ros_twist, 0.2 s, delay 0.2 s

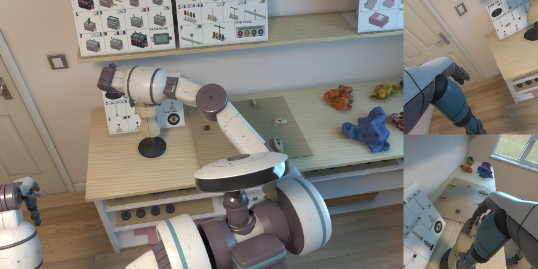R 872 86 1114, 27 -10 -96, -31 -95 1, 71, tips 21 -4 154, 22 120 155, 9 55 79. L 503 597 1106, 0 0 -100, -100 0 0, 119, tips 22 14 152, 30 -130 154, 6 -130 154. Base. Camera -305 301 2150, 63 -27 -73, -38 -92 1

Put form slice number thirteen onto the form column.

right_twist: {linear: {x: -0.048, y: 0.019, z: 0.074}, angular: {x: 0.00, y: 0.00, z: 0.00}}
right_gripper: {position: 0.074}
right_thumb: {thumb_x: -0.003, thumb_y: -0.009, thumb_z: -0.001}
right_index: {index_x: 0.000, index_y: 0.006, index_z: -0.002}
right_middle: {middle_x: 0.000, middle_y: 0.000, middle_z: 0.000}
left_twist: {linear: {x: 0.000, y: 0.000, z: 0.000}, angular: {x: 0.00, y: 0.00, z: 0.00}}
left_gripper: {position: 0.119}
left_thumb: {thumb_x: 0.000, thumb_y: 0.000, thumb_z: 0.000}
left_index: {index_x: 0.000, index_y: 0.000, index_z: 0.000}
left_middle: {middle_x: 0.000, middle_y: 0.000, middle_z: 0.000}
cmd_vel: {linear: {x: 0.000, y: 0.000}, angular: {z: 0.00}}
